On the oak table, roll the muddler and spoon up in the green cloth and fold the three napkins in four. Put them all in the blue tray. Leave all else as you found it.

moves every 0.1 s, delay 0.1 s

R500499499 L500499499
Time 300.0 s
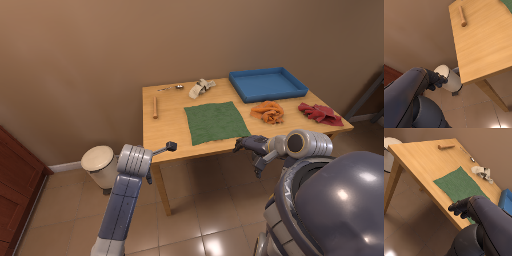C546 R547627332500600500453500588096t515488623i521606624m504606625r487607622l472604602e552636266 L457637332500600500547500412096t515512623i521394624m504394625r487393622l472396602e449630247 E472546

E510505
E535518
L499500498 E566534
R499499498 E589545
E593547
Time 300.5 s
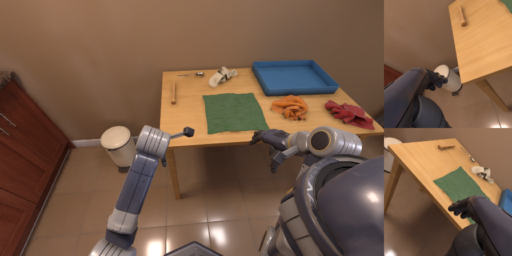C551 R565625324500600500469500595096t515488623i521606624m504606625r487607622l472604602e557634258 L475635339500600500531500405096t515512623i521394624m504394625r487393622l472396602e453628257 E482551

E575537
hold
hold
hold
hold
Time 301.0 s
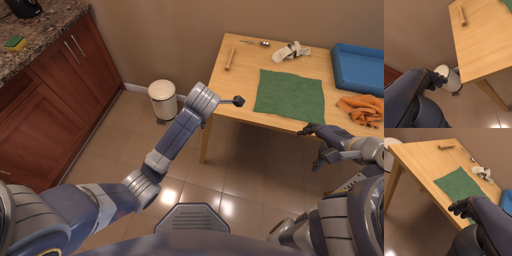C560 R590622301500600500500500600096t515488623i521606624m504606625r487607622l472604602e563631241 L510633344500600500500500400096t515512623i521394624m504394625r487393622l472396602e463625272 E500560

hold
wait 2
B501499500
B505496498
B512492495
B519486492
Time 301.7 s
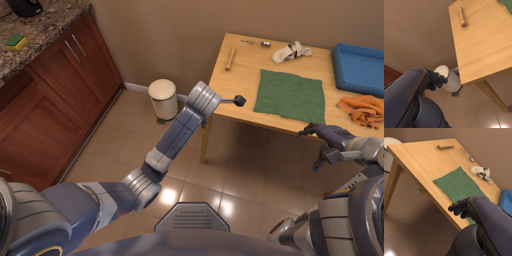C560 R590622301500600500500500600096t515488623i521606624m504606625r487607622l472604602e563631241 L510632344500600500500500400096t515512623i521394624m504394625r487393622l472396602e464625273 E500560

B525481490
B531477488
B536473486
B541469483
B545465481
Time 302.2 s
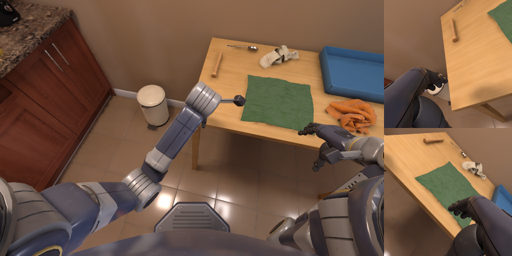C560 R590622301500600500500500600096t515488623i521606624m504606625r487607622l472604602e561631239 L510632344500600500500500400096t515512623i521394624m504394625r487393622l472396602e462625270 E500560

B548463480
B550461480
B552460479
B554459478
B554459478
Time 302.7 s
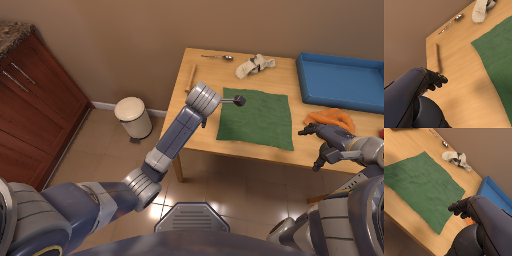C560 R590622301500600500500500600096t515488623i521606624m504606625r487607622l472604602e561631238 L510633344500600500500500400096t515512623i521394624m504394625r487393622l472396602e461625269 E500560

B554459478
B552460479
B550462480
B546464481
B543467482
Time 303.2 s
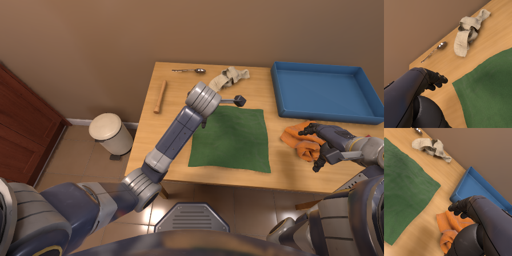C560 R590623301500600500500500600096t515488623i521606624m504606625r487607622l472604602e560631238 L510633344500600500500500400096t515512623i521394624m504394625r487393622l472396602e461625269 E500560

B538471484
B533475486
R498499498 B528479489
B522484492
B515489494
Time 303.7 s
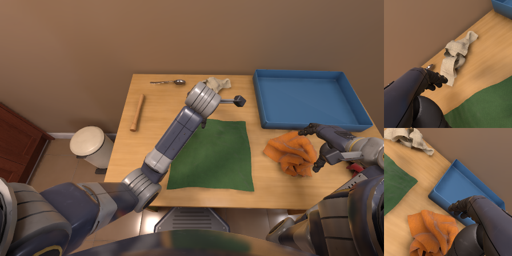C560 R590623301500600500500500600096t515488623i521606624m504606625r487607622l472604602e561631239 L510633343500600500500500400096t515512623i521394624m504394625r487393622l472396602e462625270 E500560

B508494496
hold
hold
hold
hold
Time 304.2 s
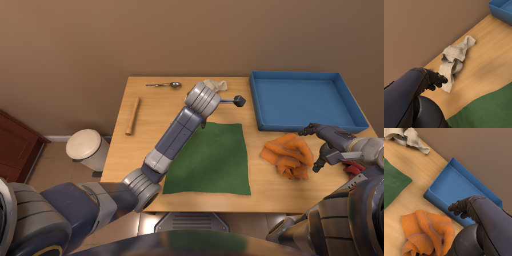C560 R590622301500600500500500600096t515488623i521606624m504606625r487607622l472604602e563631241 L510632344500600500500500400096t515512623i521394624m504394625r487393622l472396602e463625272 E500560

hold
hold
hold
hold
hold
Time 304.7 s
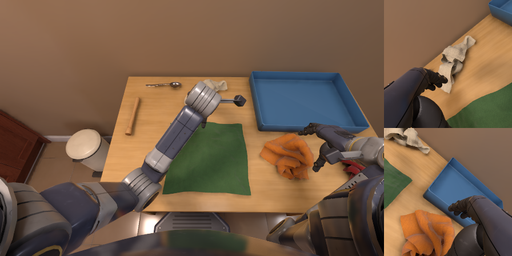C560 R590623301500600500500500600096t515488623i521606624m504606625r487607622l472604602e563631240 L510633344500600500500500400096t515512623i521394624m504394625r487393622l472396602e463625272 E500560

hold
L495500500500497500500t500498500i500501500m500501500r500502500l500501501
L490501501500495500500t500492502i500504501m500502500r500504500l500502501
L485502502500493500500t500493502i500505501m500504500r500503500
L482503502500491500500t500498501i500503501m500504500r500503500l500501501
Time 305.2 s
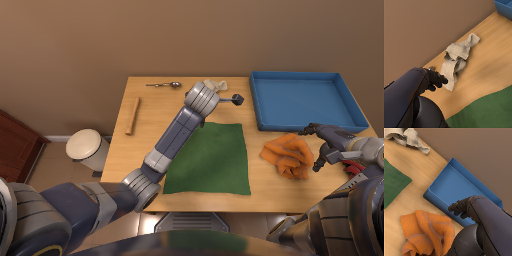C560 R590623301500600500500500600096t515488623i521606624m504606625r487607622l472604602e563631240 L507633344500600500505500400096t515508624i521397625m504395625r488396622l472397603e463625272 E500560

L480503502500489500500m500503500r500502500l500502501
L478503503500488500500t500500499i500502500m500503500r500503500l500501501
L476504503500487500500t500495501i500503501m500501500l500502501
L473505504500486500500t500498500i500502500m500503500r500503500l500501501
L471505504500485500500t500495501i500503500r500503500
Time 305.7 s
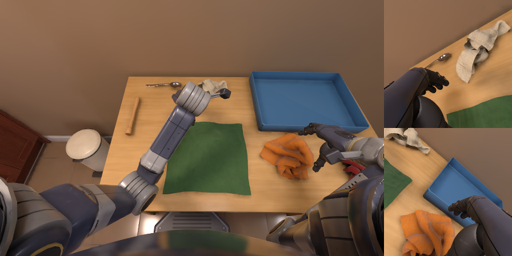C560 R590623301500600500500500600096t515488623i521606624m504606625r487607622l472604602e563631240 L496635347500600500528500404089t515504625i521401626m504399625r488400622l472401605e461627270 E500560

L470505504500484500500t500485502i500508501m500505500r500504500l500502501
L469505505500483500500t500499500i500501500m500501500
L468506505500482500500t500491500i500504500m500504500r500503500l500503501
L467506505500482501500t500507498i500498499l500502501
L467505505500482501500t500503498i500501499m500505500r500504500l500502501
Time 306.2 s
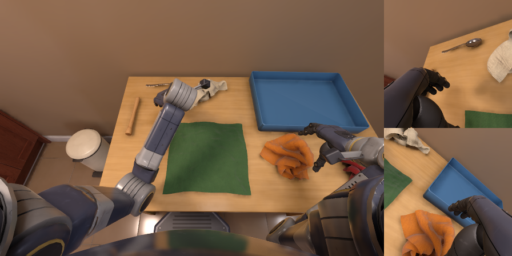C560 R590623301500600500500500600096t515488623i521606624m504606625r487607622l472604602e563631240 L479639350500600500557499418075t515495626i521407626m504404625r488404622l472405607e459627270 E500560

L467505505500482500500t500504499i500499499m500501500r500503500
L467506505501482500500t500488500i500506500m500504500r500504500l500503501
L467506505501482500500t500497500i500501500m500501500
L468505505500483500500t500487500i500507501m500505500r500503500l500503501
L469505505500483500500t500502500i500502500m500503500
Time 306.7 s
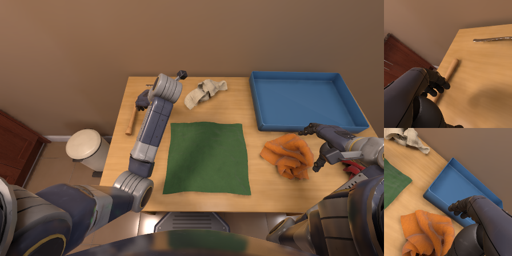C560 R590623301500600500500500600096t515488623i521606624m504606625r487607622l472604602e563631240 L460642353501600500582500443069t515493625i521409626m504409625r488409621l472408608e458627271 E500560

L470505504500483500500t500494500i500504500r500503500l500503501
L471505504500484501500t500504499i500500499m500503500
L472504504500485501500t500497500i500501500m500501500r500504500l500503501
L475504503500486500500t501487499i500507500m500505500
L477504503500488500500t500499500i500501500m500501500r500504500l500504500
